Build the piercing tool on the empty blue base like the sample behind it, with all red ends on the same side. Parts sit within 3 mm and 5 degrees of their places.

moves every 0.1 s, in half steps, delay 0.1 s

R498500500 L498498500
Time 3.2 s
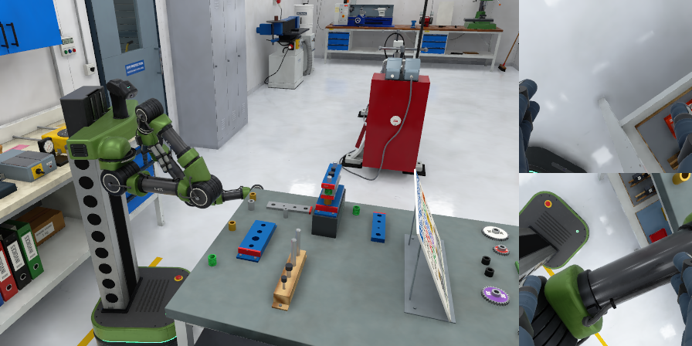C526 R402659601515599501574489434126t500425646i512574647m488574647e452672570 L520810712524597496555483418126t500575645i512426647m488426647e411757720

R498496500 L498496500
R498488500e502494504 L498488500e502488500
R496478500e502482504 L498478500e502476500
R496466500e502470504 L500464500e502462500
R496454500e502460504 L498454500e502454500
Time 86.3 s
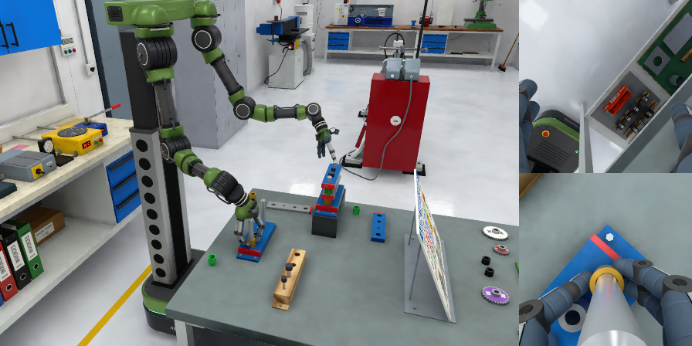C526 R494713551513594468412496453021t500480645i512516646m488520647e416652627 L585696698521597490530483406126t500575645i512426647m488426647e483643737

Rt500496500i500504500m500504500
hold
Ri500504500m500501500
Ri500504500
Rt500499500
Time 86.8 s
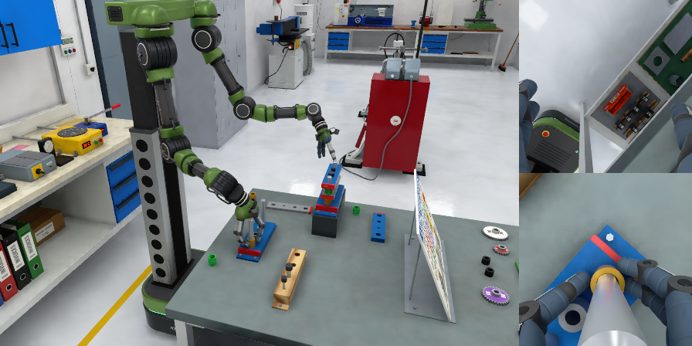C526 R494713551513594468412496453029t500476645i512521646m488524647e416652627 L585696698521597490530483406126t500575645i512426647m488426647e483643737

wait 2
R498476502i500501500 L473500488498508496500t500491500i500509500m500509500
R498452502 L448504474497516490500t500488500i500512500m500512500
R498432502 L414508459497526484500t500489500i500511500m500511500
R498422502 L395508449496534480500t500489499i500511499m500511499
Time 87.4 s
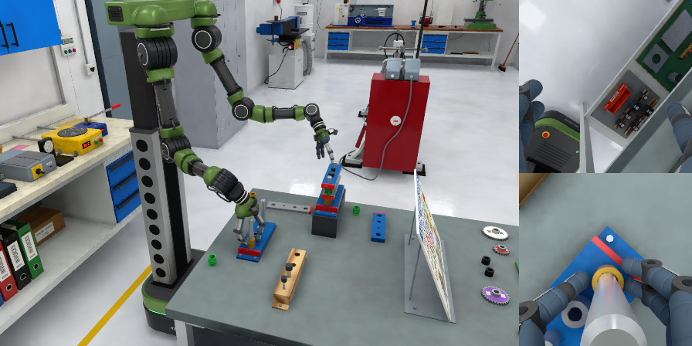C526 R494710551513594468412496453032t500475645i512524647m488524647e416652627 L582696696523597488526482405117t500568646i512434647m488434647e479645737

R498418500 L381510442496540480500t500489500i500511500m500511500
R498418500 L379512440496540480500t500489500i500511500m500511500
R498418500 L378512438498540480500t500488500i500512500m500512500
R500418498498500500500 L378512438500540482500t500488500i500512500m500512500
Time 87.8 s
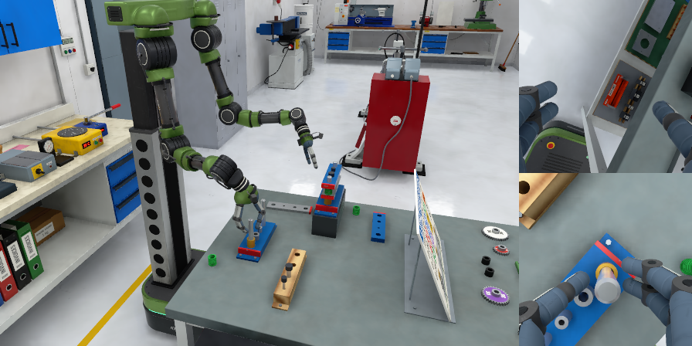C526 R494697551513594468412496453032t500475645i512524647m488524647e416652627 L563698687531593481503479402091t500555646i512446647m488446647e462651738

R498422482494498497500 L379512440502540482500t500489500i500512500m500512500
R495434462487494493500 L377512440502540482500t500488500i500512500m500512500
R490466433483490485500 L377512440502540482500t500488500i500512500m500512500
R488502409478484480500 L376512438503538484500t500499500i500501500m500501500
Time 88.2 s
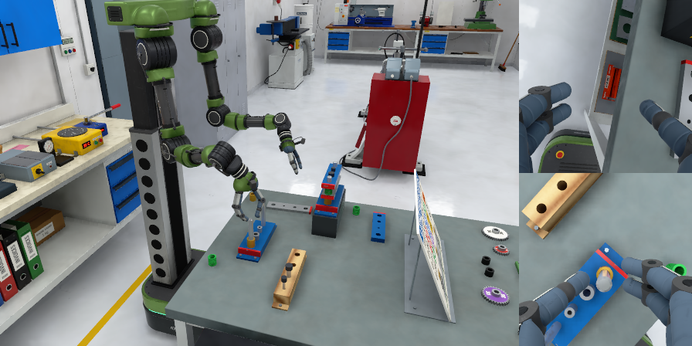C526 R494684548515592465413496452032t500475645i512524647m488524647e418652625 L543700676536590474478481404064t500541646i512460647m488460647e447654741

R487538399478482480500 L377512440505536484500t500487497i500510498m500510498
R488558403480482482500 L379514440505536484500t500496500i500503500m500503500
R489558423485486487500 L379514440507534483500t500487497i500510498m500510498
R491546445489490491500 L379514440507534485500t500472490i500523494m500523494
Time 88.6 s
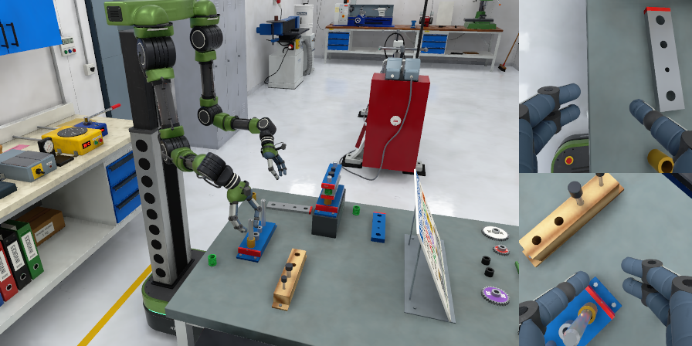C526 R493687532529585457418500443032t500475645i512524647m488524647e418651619 L522702665539587469456488411044t500530644i512469646m488469646e437654747

R495526470 L379512442507532485500t500502501i500500501m500500501
R497512488496498498500 L385510445507528487500t500509503
L404510456505522490500
L427506466503518494500
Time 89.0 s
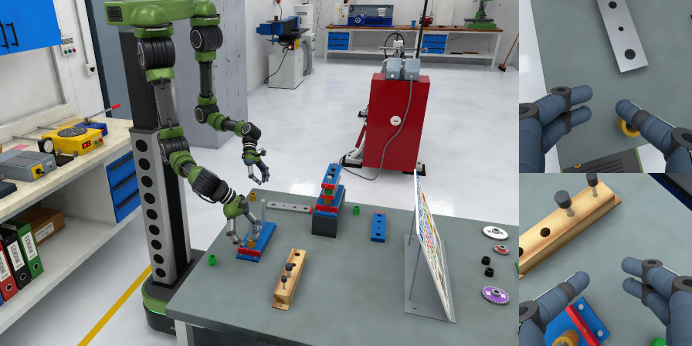C526 R492694524534582454420500440032t500475645i512524647m488524647e418650615 L502705654541585465439497421031t500523644i512476646m488476646e433653752

L456504482i500498500m500498500
hold
L492500499
hold
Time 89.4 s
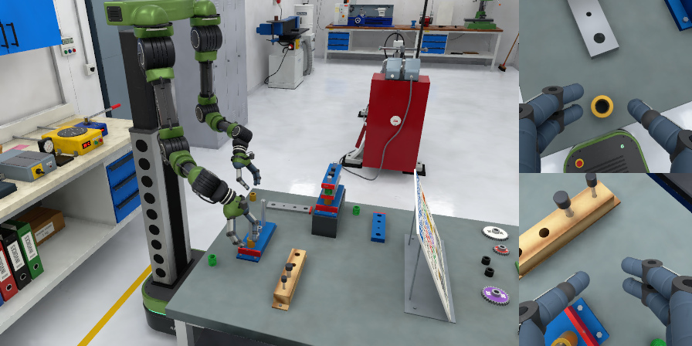C526 R492694524534582454420500440032t500475645i512524647m488524647e418650615 L492706649540584464433500426043t500531646i512470647m488470647e433653754

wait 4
L500498504
hold
L498498504
L498498504
hold
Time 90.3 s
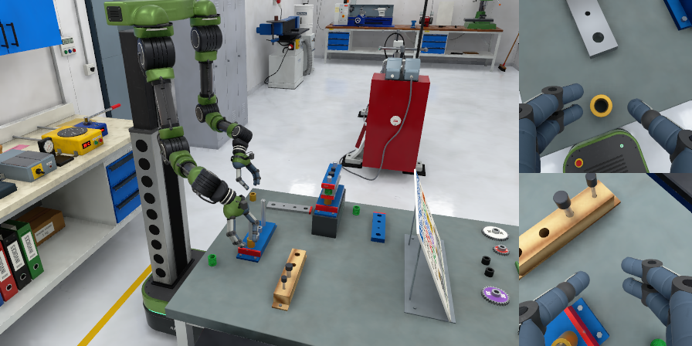C526 R492694524534582454420500440032t500475645i512524647m488524647e418650615 L492706649540584464433500426044t500531646i512470647m488470647e433653754

hold
L500518502500500498500
L500540502t500496500i500504500m500504500
L500556500t500494499i500505499m500505499
L500562502t500479493i500516496m500516496
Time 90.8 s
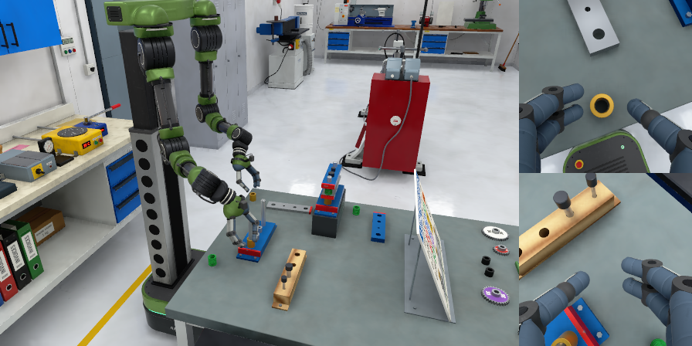C526 R492694524534582454420500440032t500475645i512524647m488524647e418650615 L492710649541584464433500426041t500529646i512471647m488471647e433653754

L498558502t500494499i500504499m500504499
L498548502t500482494i500515496m500515496
L498532502t500509504i500495502m500495502
Lt500510503i500496502
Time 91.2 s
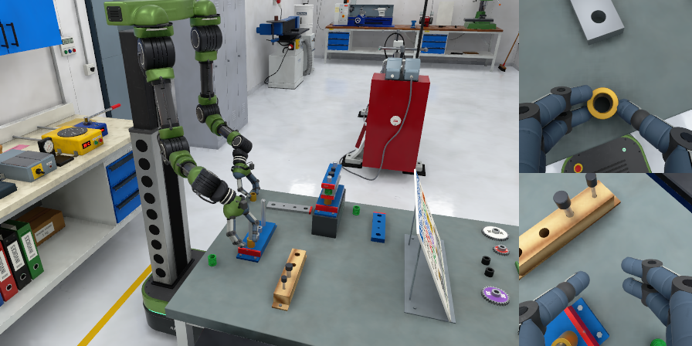C526 R492694524534582454420500440032t500475645i512524647m488524647e418650615 L492719649541584464433500426020t500517643i512479645m488481645e434653753

Lt500512504i500496502m500492503
Lt500505501m500496501
R498496502 Lt500499500i500499500
Lt500498499
Lt500494499i500506499m500504500
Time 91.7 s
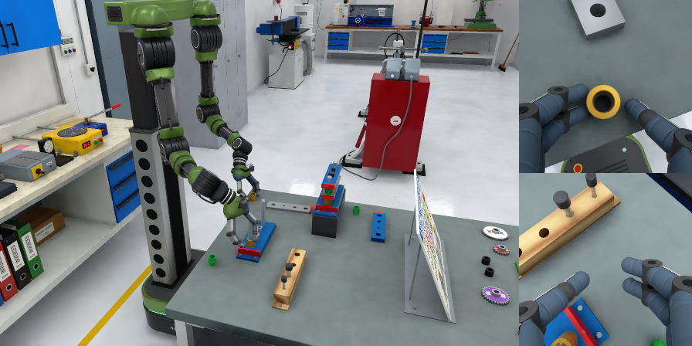C526 R492694524534582454420500440032t500475645i512524647m488524647e418650615 L492720649541584464433500426034t500527646i512475647m488476646e434653752

Lt500494500
Li500505500m500505500
Lt500495500i500500501m500505500
Lt500499500i500499500m500505500
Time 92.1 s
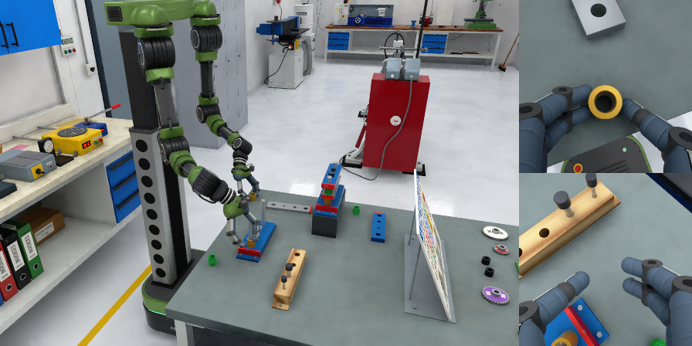C526 R492694524534582454420500440032t500475645i512524647m488524647e418650615 L492720649541584464433500426025t500521646i512479647m488479646e434653752

Lm500505500
Lt500497499i500504499m500502500
Lt500490497i500508498m500505498
Lt500485494i500512496m500509496
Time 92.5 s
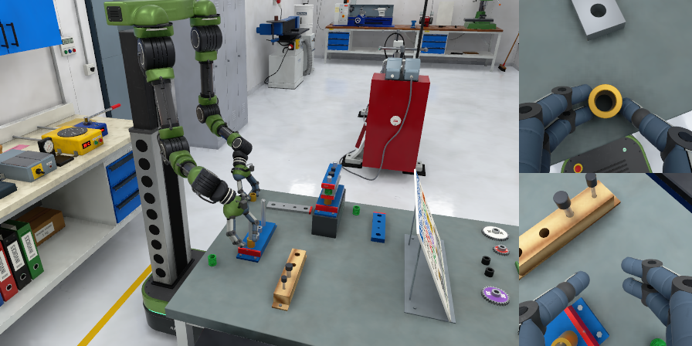C526 R492694524534582454420500440032t500475645i512524647m488524647e418650615 L492720649541584464433500426023t500520646i512479647m488482647e434653752

Lt500484494i500512496m500510496
L500490502t500490497i500509498m500506498
L500472502t500491497
L500452498i500509497
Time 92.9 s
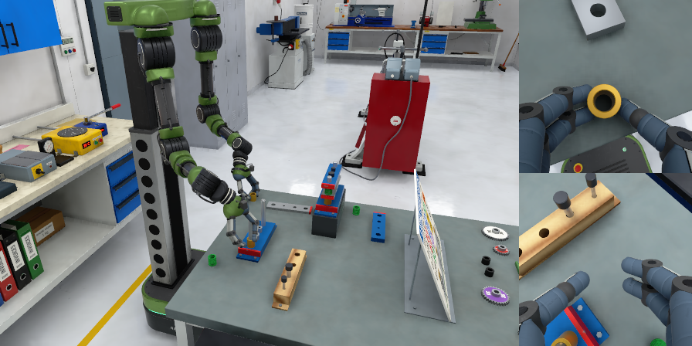C526 R492694524534582454420500440032t500475645i512524647m488524647e418650615 L492720649541584464433500426020t500518645i512480647m488483646e434653753

L501442490
L502434474502504500500t500490497i500510497m500507498
L506428453504508500500t500488496i500511497m500508498
L512426431506512499500t500487495i500512496m500509497
